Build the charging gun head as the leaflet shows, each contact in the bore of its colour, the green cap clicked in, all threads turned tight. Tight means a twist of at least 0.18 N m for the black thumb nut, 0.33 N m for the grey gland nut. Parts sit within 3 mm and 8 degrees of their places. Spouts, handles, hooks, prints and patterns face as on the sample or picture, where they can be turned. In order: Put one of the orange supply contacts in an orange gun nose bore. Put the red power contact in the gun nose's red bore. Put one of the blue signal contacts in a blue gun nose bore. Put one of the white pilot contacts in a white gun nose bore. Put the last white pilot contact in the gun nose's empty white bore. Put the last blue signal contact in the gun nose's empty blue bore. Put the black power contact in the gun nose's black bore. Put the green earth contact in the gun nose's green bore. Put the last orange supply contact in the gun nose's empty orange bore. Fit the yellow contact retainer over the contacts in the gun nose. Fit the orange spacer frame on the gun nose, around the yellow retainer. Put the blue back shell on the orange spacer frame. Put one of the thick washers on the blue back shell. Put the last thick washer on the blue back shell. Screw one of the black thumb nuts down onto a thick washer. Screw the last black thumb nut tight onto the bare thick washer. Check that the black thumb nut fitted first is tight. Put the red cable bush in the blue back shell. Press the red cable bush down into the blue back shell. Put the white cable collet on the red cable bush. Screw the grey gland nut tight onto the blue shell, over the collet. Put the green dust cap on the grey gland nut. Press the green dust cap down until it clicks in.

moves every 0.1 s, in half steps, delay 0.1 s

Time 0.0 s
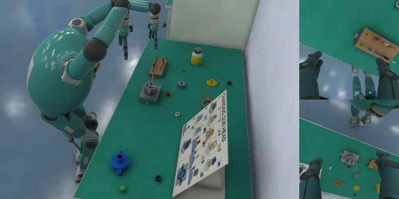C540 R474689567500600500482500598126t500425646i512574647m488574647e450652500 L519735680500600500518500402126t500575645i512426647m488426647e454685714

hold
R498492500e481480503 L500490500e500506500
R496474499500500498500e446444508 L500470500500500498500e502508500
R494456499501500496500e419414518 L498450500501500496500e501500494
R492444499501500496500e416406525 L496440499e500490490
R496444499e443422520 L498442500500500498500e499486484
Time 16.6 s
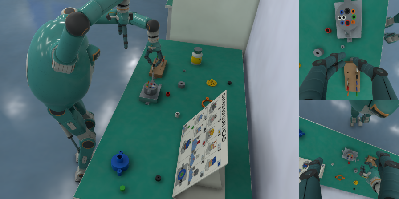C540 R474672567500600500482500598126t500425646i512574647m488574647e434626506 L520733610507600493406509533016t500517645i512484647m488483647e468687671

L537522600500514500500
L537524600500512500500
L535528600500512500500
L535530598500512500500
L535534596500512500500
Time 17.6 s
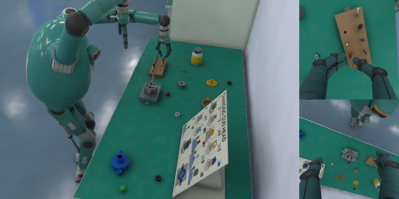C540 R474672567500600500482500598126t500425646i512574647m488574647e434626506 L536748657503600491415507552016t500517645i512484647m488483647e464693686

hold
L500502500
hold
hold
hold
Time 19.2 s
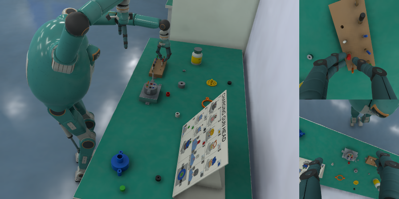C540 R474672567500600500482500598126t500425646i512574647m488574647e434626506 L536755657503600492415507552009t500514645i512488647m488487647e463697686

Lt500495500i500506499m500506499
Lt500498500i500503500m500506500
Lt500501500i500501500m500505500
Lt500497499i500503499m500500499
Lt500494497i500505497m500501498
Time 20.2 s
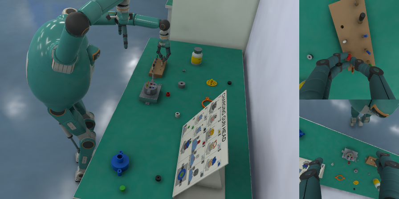C540 R474672567500600500482500598126t500425646i512574647m488574647e434626506 L536755657503600492415507552000t500510645i512490647m488495645e463697686

hold
L500498500
L500484500
L500464500500502500500e502474502
L500436498500504500500
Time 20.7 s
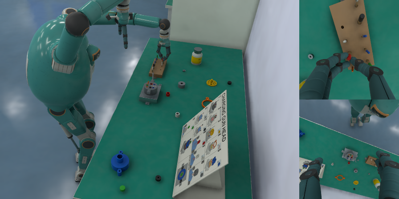C540 R474672567500600500482500598126t500425646i512574647m488574647e434626506 L536751657503600492415507552000t500510645i512490647m488496645e463695686

L499416492500506500500
L492416466500510500500
L481428436500512500500
L476444410500512500500
L473458402500510500500
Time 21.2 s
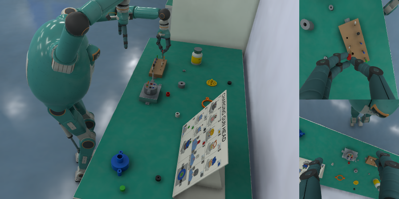C540 R474672567500600500482500598126t500425646i512574647m488574647e434626506 L533731645503600491420508559000t500510645i512490647m488496645e465685682

L472468395500512500500e512480455
L472470395500512500500e511478449
L471474393500510500500e510482443
L471478391500512500500
L471478391500512500500
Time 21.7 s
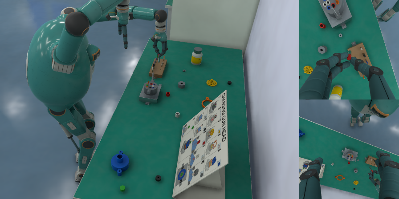C540 R474672567500600500482500598126t500425646i512574647m488574647e434626506 L525724616502600492427507568000t500510645i512490647m488496645e468680668

L471478391498512500500
L471482393498512500500
L472486395500510500500
L474500400500510500500
L476520408500512500500
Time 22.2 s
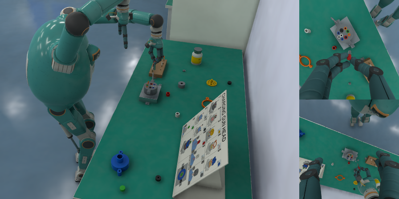C540 R474672567500600500482500598126t500425646i512574647m488574647e434625506 L517720587501600491434508575000t500510645i512490647m488496645e467677646

L486552445498510500500
L495574481498508500500e503534496
L500566502500506500500
L500542502
L500520500
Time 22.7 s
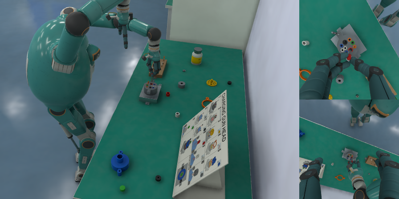C540 R474672567500600500482500598126t500425646i512574647m488574647e434625506 L516734580501600491440508579000t500510645i512490647m488496645e467684641

hold
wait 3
L500500500
hold
hold
L500502500500500502500
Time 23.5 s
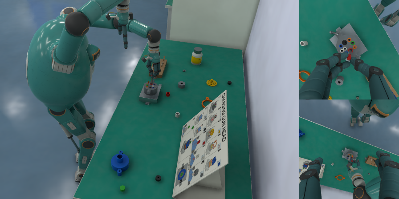C540 R474672567500600500482500598126t500425646i512574647m488574647e434625506 L516735580501600491440508579000t500510645i512490647m488496645e467685641

L500502502499500504500
L498502500499500506500
L498504500
L500504500
L500504500
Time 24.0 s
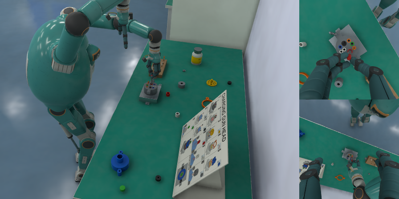C540 R474672567500600500482500598126t500425646i512574647m488574647e434625506 L515736580498600490439506579000t500510645i512490647m488496645e466685640

L500504500
L500506500
L500506500
L500508500
L500508500
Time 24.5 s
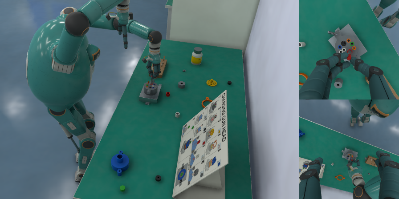C540 R474672567500600500482500598126t500425646i512574647m488574647e434625506 L515738580498600490439506579000t500510645i512490647m488496645e466686640

L500510500
hold
L500504500
L500500500
hold
hold
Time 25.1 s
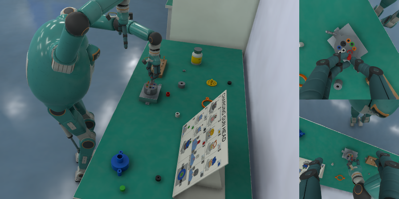C540 R474672567500600500482500598126t500425646i512574647m488574647e434625506 L515739580498600490439506579000t500510645i512490647m488496645e466687641

L500508500
L500518500
L500524500
L500526500
L500522500
L500518500t500497499i500505498
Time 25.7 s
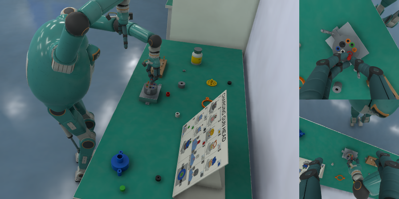C540 R474673567500600500482500598126t500425646i512574647m488574647e434626506 L515745580498600491439506579000t500510645i512490647m488496645e466691641

L500510500t500499500i500502499
Lt500501500i500499500m500499500
Lt500502500i500498500m500497500
Lt500503500i500497500m500496500
Lt500504499i500496499m500495500
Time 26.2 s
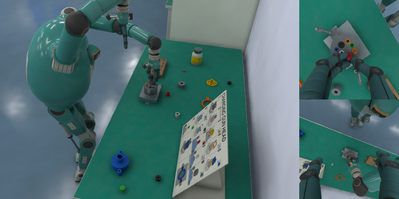C540 R474672567500600500482500598126t500425646i512574647m488574647e434625506 L515746580498600491439506579003t500512646i512488647m488494645e466691641

Lt500503500i500497500m500495501
Li500498500m500495501
Lt500501500m500496501
Lm500496501
Li500501500
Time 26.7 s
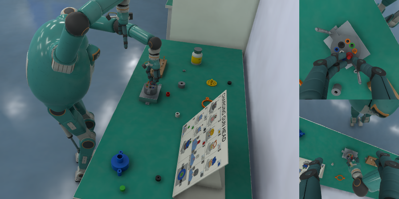C540 R474672567500600500482500598126t500425646i512574647m488574647e434625506 L515746580498600490439506579012t500515645i512485647m488487646e466691641

hold
hold
L500484500
L500462500
L501432504500504500500
L503416515500510498500
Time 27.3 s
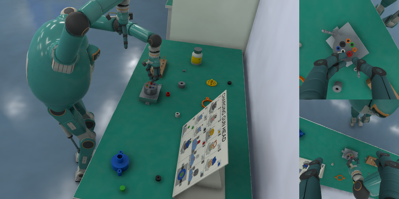C540 R474672567500600500482500598126t500425646i512574647m488574647e434626506 L515738581498600491440506580012t500515645i512486647m488486646e466687641

L507436550500516498500
L509476585500518500500e512490581
L511504606500516500500e510506599
L513516608500516500500e502516598
L511522608500518500500e498520591
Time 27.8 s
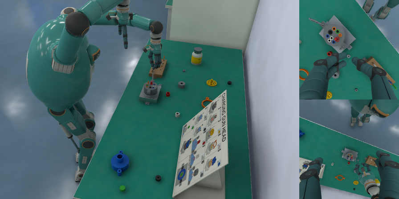C540 R474673567500600500482500598126t500425646i512574647m488574647e434626506 L518732602498600491453507588012t500515645i512486647m488486646e469685661

L511524606500518500500e490518586
L513526608500518500500
L513530606500516500500
L512532604500516500500
L512534602500516498500
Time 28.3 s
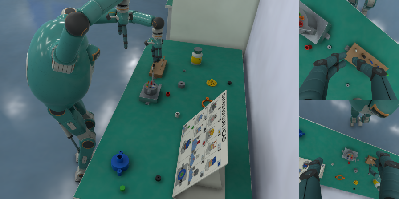C540 R474673567500600500482500598126t500425646i512574647m488574647e434626506 L521739631497600491468507594012t500515645i512486647m488486646e465690682

L509538593500516498500
L508538579500514500500
L506532554500510500500
L505526529
L502514513
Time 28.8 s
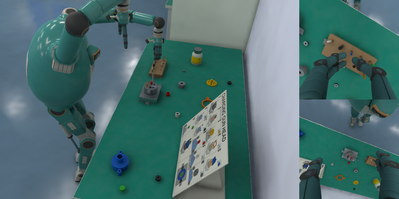C540 R474672567500600500482500598126t500425646i512574647m488574647e434626506 L523748649496600491478508597012t500515645i512486647m488486646e461695692

L501504504
L500500500
hold
L500500500500502500500
L500500500
L500500498500500500500
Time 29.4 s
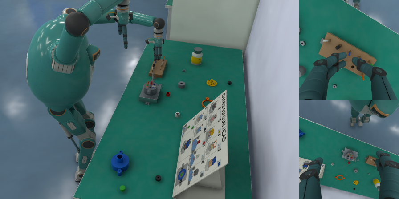C540 R474672567500600500482500598126t500425646i512574647m488574647e434626506 L523749650496600492479508598012t500515645i512486647m488486646e461696692

hold
L500502500
L500512502e500498502
L500524502
L500526500
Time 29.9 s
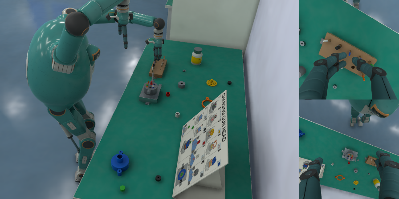C540 R474672567500600500482500598126t500425646i512574647m488574647e434626506 L523751650496600492479507597012t500515645i512486647m488486646e461696692

L500524498
L500514500
hold
hold
Lt500496500i500505500m500504500
Lt500495500i500506500
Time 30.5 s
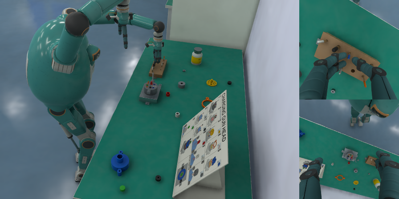C540 R474672567500600500482500598126t500425646i512574647m488574647e434626506 L523755650496600492479507597011t500515645i512487647m488486646e461698692

Lm500505500
Lt500495500i500506499m500505500
Lt500495500i500505499m500505500
Lt500495500m500505500
Lt500499499i500502499m500501499
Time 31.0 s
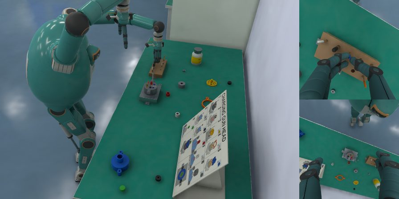C540 R474672567500600500482500598126t500425646i512574647m488574647e434626506 L523755650496600492479508597000t500509646i512493647m488493647e461698692

Lt500497498i500505498m500502499
hold
Lt500495498i500506498m500502499
hold
hold
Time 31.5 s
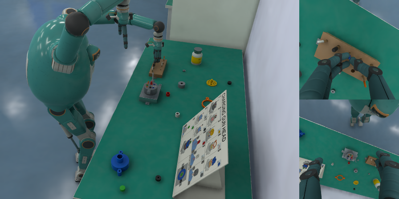C540 R474672567500600500482500598126t500425646i512574647m488574647e434626506 L523755650496600492479508597000t500508645i512493647m488495645e461698692

L500486500
L500470500
L500448500500498500500
L497430504500496500500
L486416512500494500500
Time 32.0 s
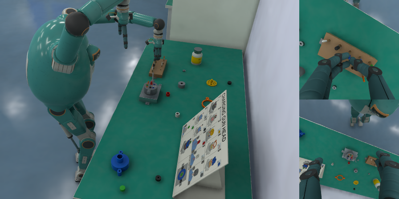C540 R474672567500600500482500598126t500425646i512574647m488574647e434626506 L523746650497600491478508597000t500507645i512493647m488496645e461693693

L469414523502494500500
L457418535502492500500
L448428539500492502500e468462555
L450440538500494502500
L460450531500496502500
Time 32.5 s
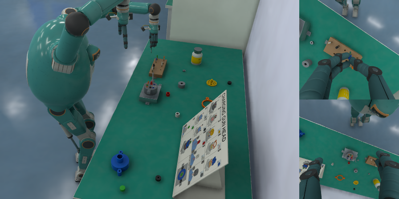C540 R474673567500600500482500598126t500425646i512574647m488574647e434626506 L513725658497600492471507596000t500507645i512493647m488496645e454683705

L474464522500496500500
L483480513
L493492505
L498498502500500502500
L500500500
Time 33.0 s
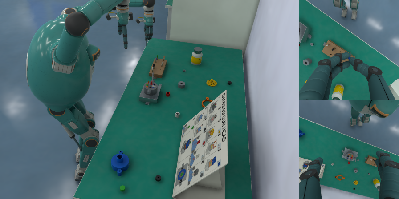C540 R474672567500600500482500598126t500425646i512574647m488574647e434626506 L507718662497600492469507595000t500507645i512493647m488496645e451681709

hold
hold
B501498494
B503494482
B504490469
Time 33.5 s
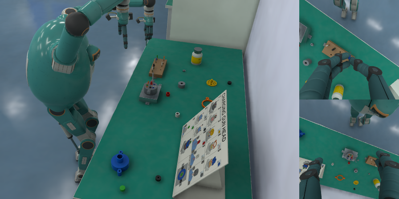C540 R474672566500600500483500599126t500425646i512574647m488574647e433626504 L508718660497600492470507595000t500507645i512493647m488496645e454681706

B506486457
B507482447
B508479438
B508478432
B509476427
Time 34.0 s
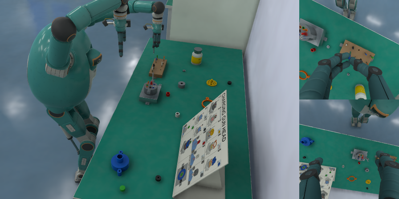C540 R470673538500600500505500600126t500425646i512574647m488574647e417626487 L524719623495600493492507599000t500507645i512493647m488496645e480681681

B510475424
B510475424
B509475425
B508476429
B508479435
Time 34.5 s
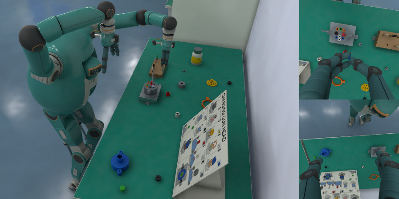C540 R458673507500600500530500595126t500425646i512574647m488574647e391626471 L532719576493600494517507598000t500507645i512493647m488496645e506681639

B507482444
Lt500497499i500507497 B506485453
B505488464
B504492477
B502497490
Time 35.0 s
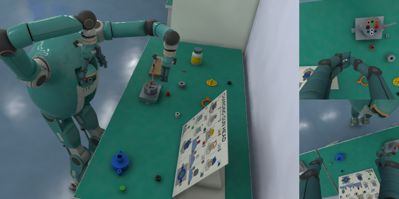C540 R445673488500600500547500588126t500425646i512574647m488574647e374626465 L529719542492600496535507594000t500508645i512494647m488496645e515681612

hold
hold
hold
hold
hold
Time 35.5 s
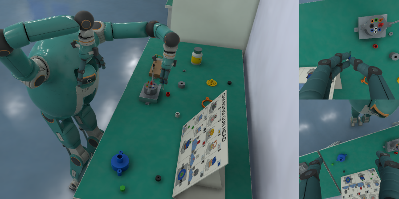C540 R444672488500600500548500588126t500425646i512574647m488574647e374626465 L529719541492600495535507593000t500508645i512494647m488496645e515681612

hold
hold
L495500517500498500500
L491498539
L483498570500496500500
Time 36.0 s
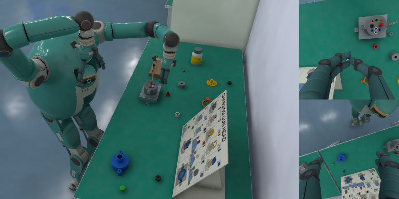C540 R444673487500600500548500588126t500425646i512574647m488574647e374626465 L529719543493600495535507594000t500508645i512494647m488496645e515681616

L476498595500492500500
L474496607500490500500
L474498607500492500500
L476512597500492502500
L479530582502492502500
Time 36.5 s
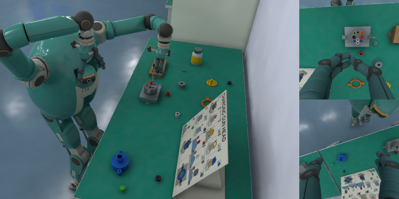C540 R444672488500600500548500588126t500425646i512574647m488574647e374626465 L522718569494600494528507596000t500508645i512494647m488496645e508680644

L487556548502492500500
L495576515500492500500e489518524
L500570500e496518509
L500546498
L500520500
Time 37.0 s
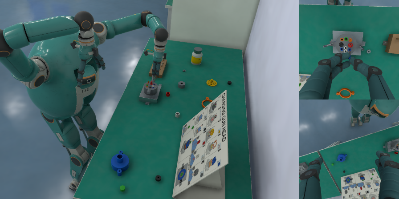C540 R444672487500600500548500588126t500425646i512574647m488574647e374626465 L520734577494600494522507597000t500508645i512494647m488496645e505683652

hold
hold
hold
hold
L500502498500500502500
L500504498499500504500
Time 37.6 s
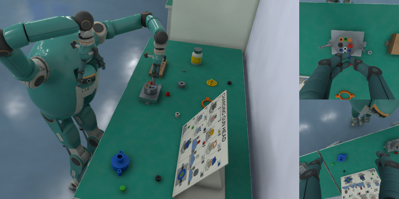C540 R444672487500600500548500588126t500425646i512574647m488574647e374626465 L520735577493600494522507597000t500508645i512494647m488496645e505684652

L500506498499500504500
L500506498
L498506498
L498504500
L500504500
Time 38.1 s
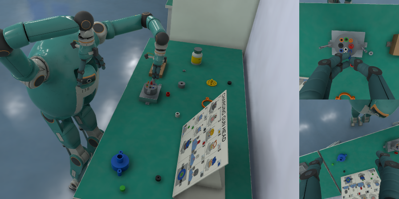C540 R444672487500600500548500588126t500425646i512574647m488574647e374626465 L520737577491599494522508597000t500508645i512494647m488496645e505685652

L502504500
L500506500
L500508500
L500510500
L500510500
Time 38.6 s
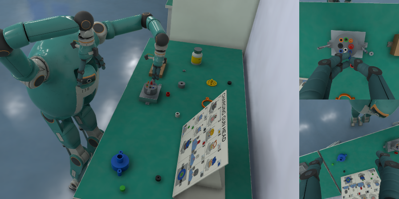C540 R444672487500600500548500588126t500425646i512574647m488574647e374626465 L520739577491599494522508597000t500508645i512494647m488496645e505686652

L500508500
hold
hold
hold
L500508500
L500518500
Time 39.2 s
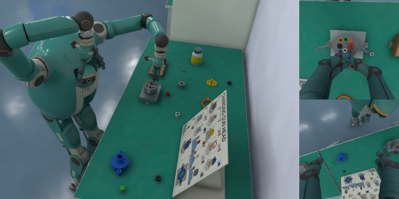C540 R444672487500600500548500588126t500425646i512574647m488574647e374626465 L520740577492599494522508597000t500508645i512494647m488496645e505686652

L500524500
L500524500
L500522502
L500518500t500497499i500505498
L500512500t500499500i500502499
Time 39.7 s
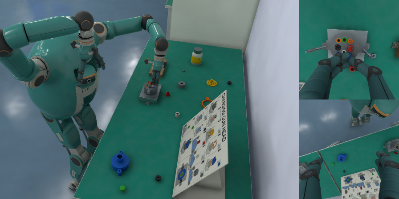C540 R444672487500600500548500588126t500425646i512574647m488574647e374626465 L520746577491599494522508597000t500508645i512494647m488496645e505689652

Lt500501500i500499500m500499500
Lt500502500i500498500m500497500
Lt500504500i500497500m500496500
Lt500504500i500497500
hold
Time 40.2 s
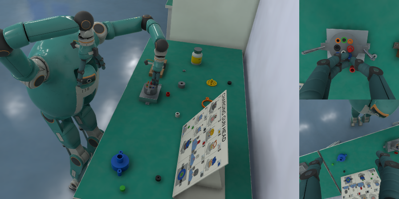C540 R444672487500600500548500588126t500425646i512574647m488574647e374626465 L520747577492599494522508597003t500512646i512490647m488492645e505689652

Li500497500m500498501
Li500498500m500497501
Lm500497501
Lm500497501
hold
hold
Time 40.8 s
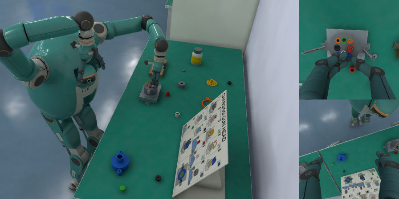C540 R444672487500600500548500588126t500425646i512574647m488574647e374626465 L520747577492599494522508597007t500513646i512488647m488489646e505689652

L500484500
L500464500
L502434500500508500500
L501416506500514500500t500502500i500498500m500497500
L497430536500520500500
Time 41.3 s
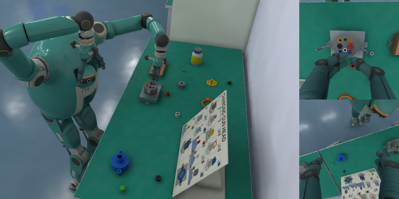C540 R444672487500600500548500588126t500425646i512574647m488574647e374626465 L520734578491599494527508596008t500513646i512488647m488488646e505684652

L498462569500522500500t500502500
L498496591500522500500
L496522599500522500500
L496536599500524500500
L496542599500524500500
